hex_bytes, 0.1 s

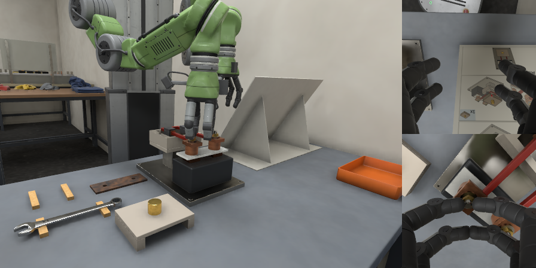R 6 148 528, 0 100 -1, 13 1 99, 7, tips 19 -12 130, 18 12 131, -18 6 128, -18 -6 128. L 76 101 815, 0 100 0, 78 0 63, 71, tips 18 44 147, 18 -43 146, -18 -44 147, -18 44 146. Base. Camera 271, 1 25 97, 100 -5 0

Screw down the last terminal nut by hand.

8067CC7FF804816AB0FFF80080080080080080080081780F8007F38008008008008008008006DD800800800800800800800800800800800800800800800
